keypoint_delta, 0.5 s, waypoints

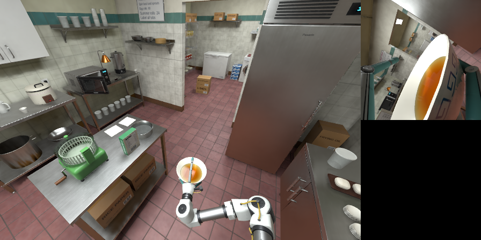R 77 823 576, 19 5 98, -1 100 -4, 140, tips 0 -76 199, 66 38 200, -66 38 200. Base. Head 0 36. Camera 984, 0 59 81, 100 0 0

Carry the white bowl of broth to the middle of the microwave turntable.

R500498500499517499499486499t500499500i495496501m505496500 B522493496
